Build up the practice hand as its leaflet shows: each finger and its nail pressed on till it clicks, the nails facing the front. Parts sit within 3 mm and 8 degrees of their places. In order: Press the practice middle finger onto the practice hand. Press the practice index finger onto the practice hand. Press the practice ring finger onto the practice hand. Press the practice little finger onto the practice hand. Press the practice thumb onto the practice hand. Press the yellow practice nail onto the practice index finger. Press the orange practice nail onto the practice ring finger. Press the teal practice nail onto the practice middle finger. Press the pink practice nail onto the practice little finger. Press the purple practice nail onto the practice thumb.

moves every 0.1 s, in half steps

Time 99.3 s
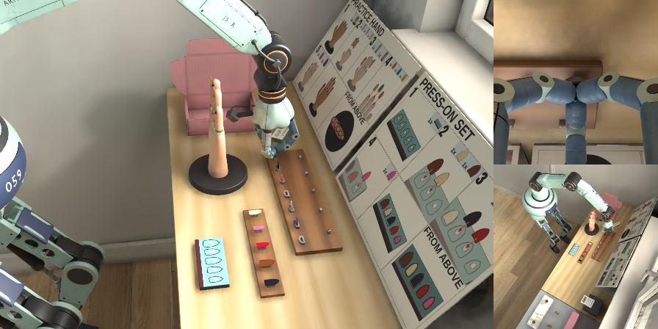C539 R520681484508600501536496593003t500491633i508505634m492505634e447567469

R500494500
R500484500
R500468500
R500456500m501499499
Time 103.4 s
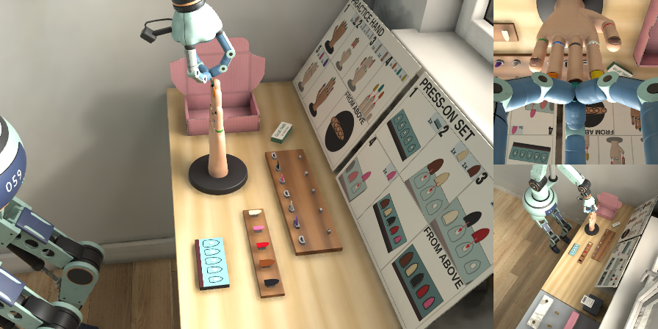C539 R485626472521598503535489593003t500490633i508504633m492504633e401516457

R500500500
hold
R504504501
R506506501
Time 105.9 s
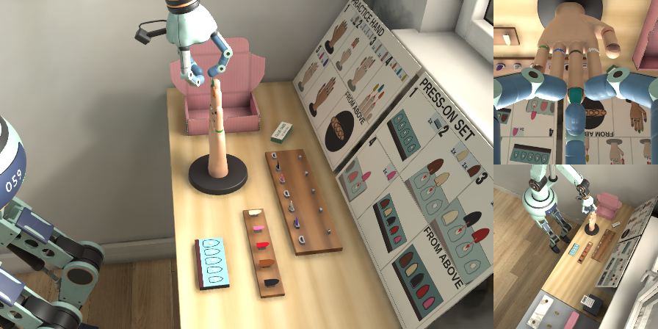C539 R482627472522598503535489593017t500483633i515508633m486508632e399516457

Rm499501501
hold
R498500500
R498492500
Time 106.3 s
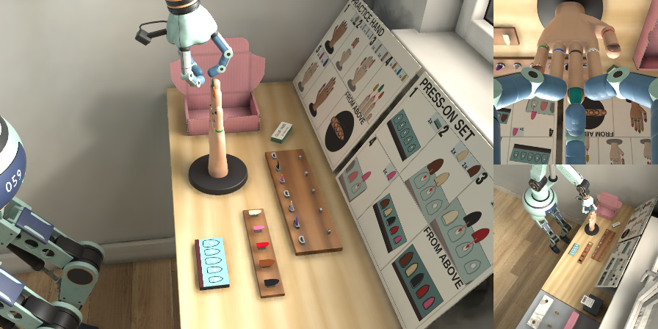C539 R482627472522598503535489593017t500483633i515508633m486508632e399516457

R498480500m499501502
R500472500
R500480500
Rm500500499
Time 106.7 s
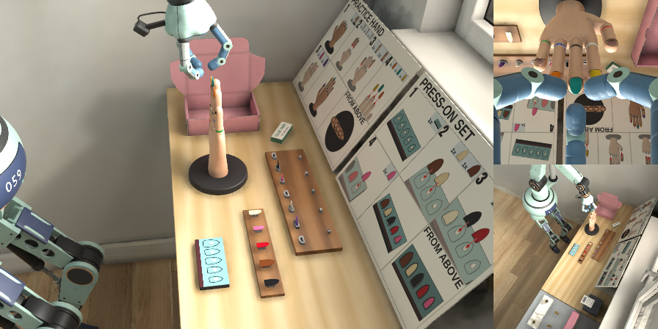C539 R482622472521598503535489593018t500483633i515508633m485509633e397515457

hold
hold
R519486496
R543474491
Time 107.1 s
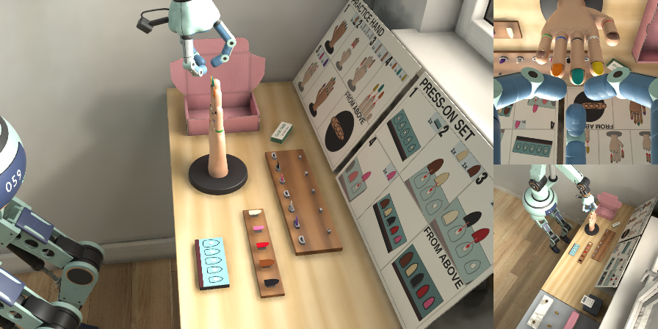C539 R485620471521598503535489593018t500483633i515508633m485509632e398515457

R571482483
R595498478
R604516476
R599532477500500500500
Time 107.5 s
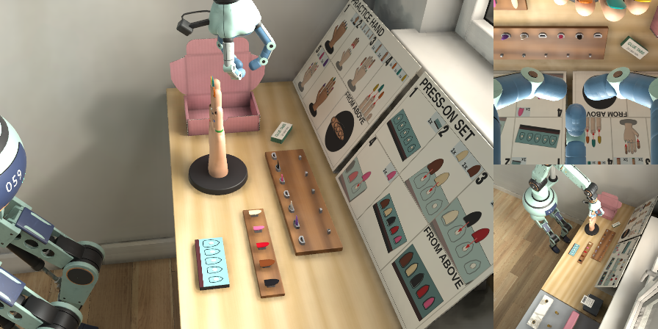C539 R505621466520598503535489593018t500483633i515508633m485509632e411522457

R585556478499500504500
R568578482498500508500
R552594489498500510500
R537604492498500510500
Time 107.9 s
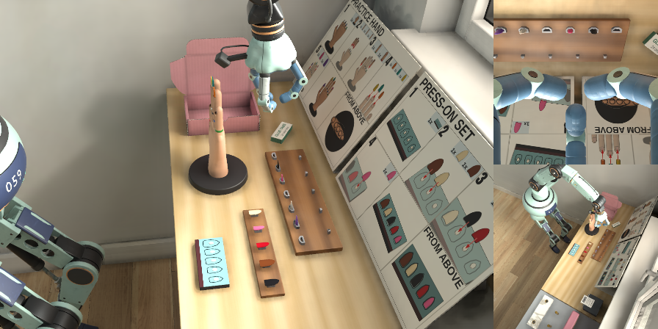C539 R518638463513599502535493593018t500483633i515508633m485509632e430537457

R528608494498500508500
R522608495
R515604495500500502500
R509602496
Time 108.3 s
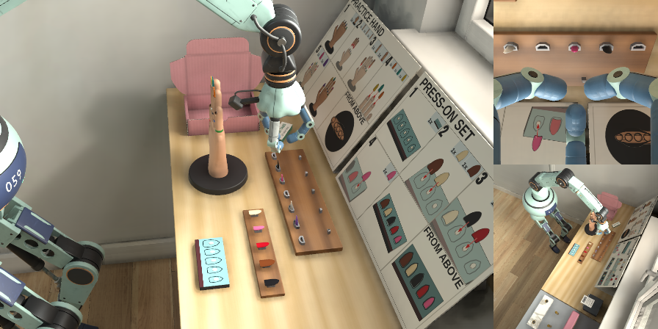C539 R523661461509600502535495593018t500483633i515508633m485509632e442553457

R506584499498502502500
R506566501
R504558501
R504550501
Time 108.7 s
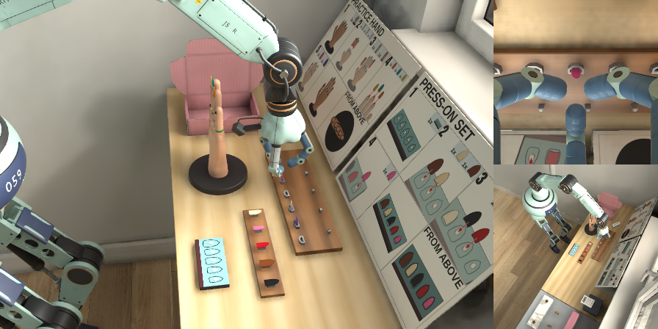C539 R524676461508600501536496593018t500483633i515508633m485509632e447564458

R502530500
R500508500
hold
hold
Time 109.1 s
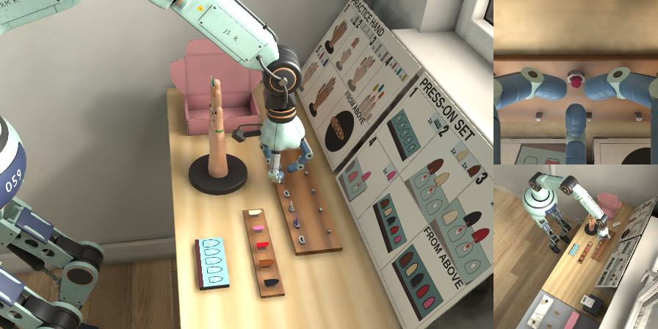C539 R524678461509600501536496593018t500483633i515508633m485509632e448566458

R500508500
R500516500502498500500
R498518500
R498516500500500500500
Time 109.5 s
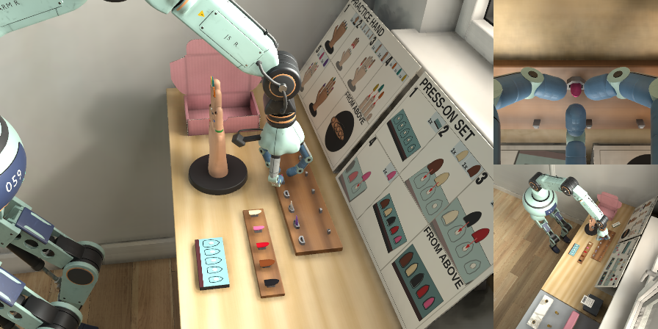C539 R524681461508600502536495593018t500483633i515508633m485509632e449568457

hold
hold
hold
Rt500505500i495498500m504498500
hold
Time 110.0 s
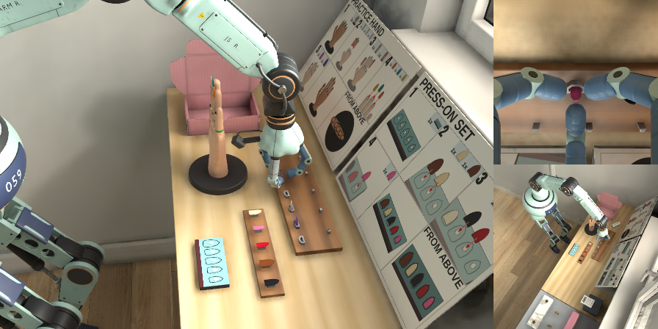C539 R524682462508600501536496593017t500484633i514508633m485509632e449568457

Rt500505500i495498500m504498500
Rt500505500i495497500m504497500
Rt500504500i495497500m504497500
Rt500505500i495497500m504497500
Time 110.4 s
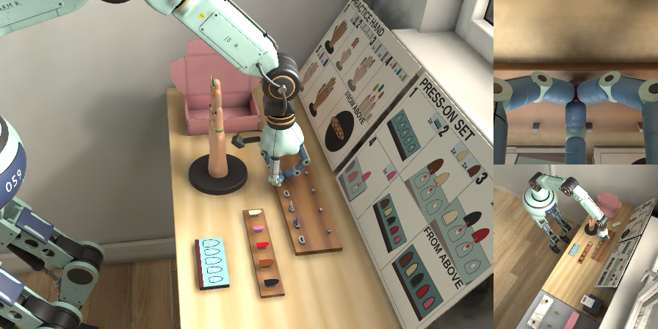C539 R524682462509600501536496593004t500491633i508505633m490505633e449568457

Rt500505500i496497499m504498500
Rt500501499i498499498m501499499
R500498500
R500492500m501499498
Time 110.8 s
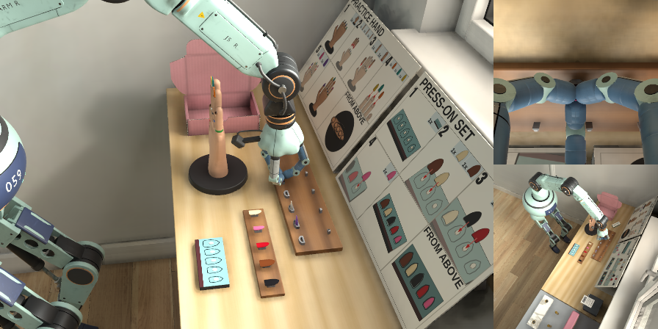C539 R524682461509600501536496593002t500492633i507504633m491505633e449568457

R500476500
R500462500
R500454500
R500454500
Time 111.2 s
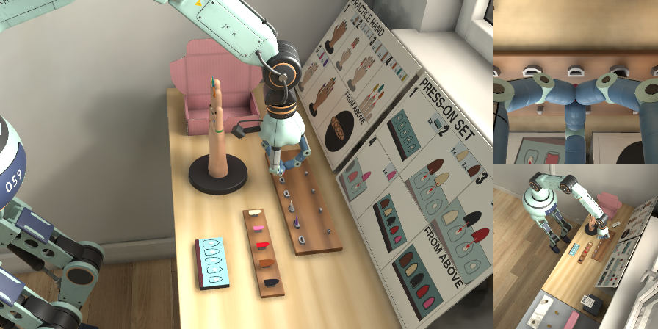C539 R524674461509600501536496593002t500491633i507504633m491505632e447563457

R500464500
R500482500
R502496500
hold
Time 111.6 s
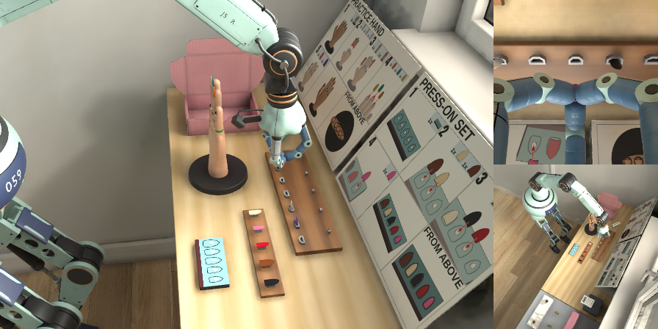C539 R524669461509600501536496593002t500491633i507504633m491505632e446560457

hold
R498472500
R496442499
R492416500
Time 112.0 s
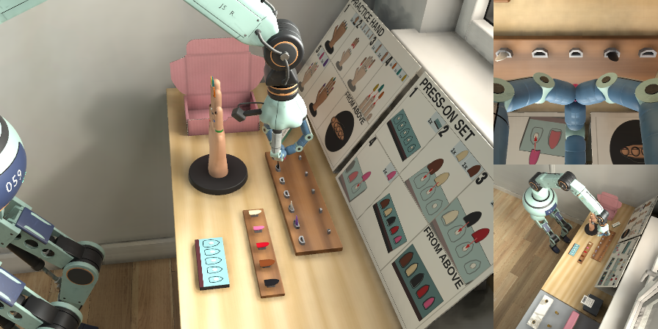C539 R524663461509600501536496593002t500491633i507504633m491505632e444557457

R486402499
R480396500503500495500
R476396499505500489500
R469398499505500489500
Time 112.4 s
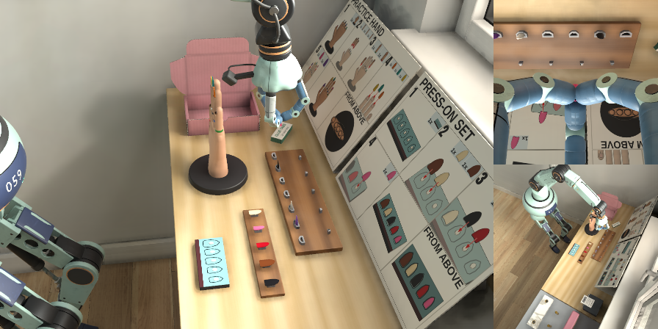C539 R520641461514599503535492593002t500491633i507504633m491505632e433541456

R466404498504500491500
R455410498504500491500
R441424499506500491500
R433446497
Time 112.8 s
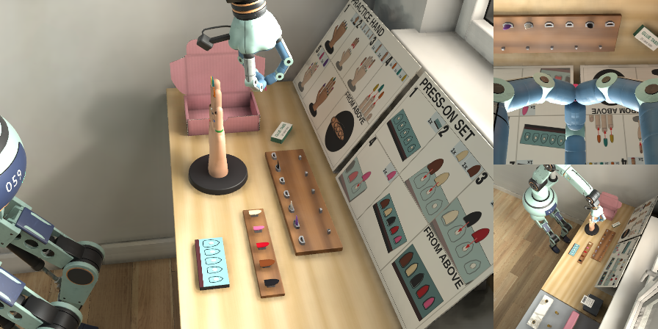C539 R509622461522597507535486593002t500491633i507504633m491505632e417526455

R429464496
R424480499
R422494499
R437514498
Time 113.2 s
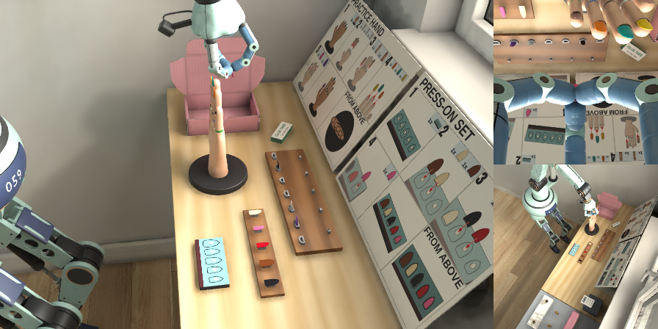C539 R493617461522597507534485593002t500491633i507504633m491505632e402517454

R453532498
R476546499
R492554500
R498554500
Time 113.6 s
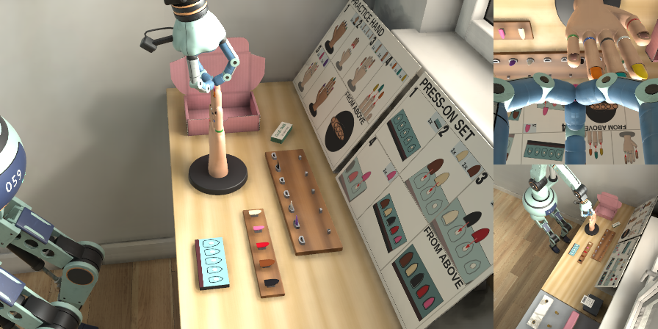C539 R487626461522597507535485593002t500491633i507504633m491505632e402517454

R500548500
R500528500
R500510500
hold
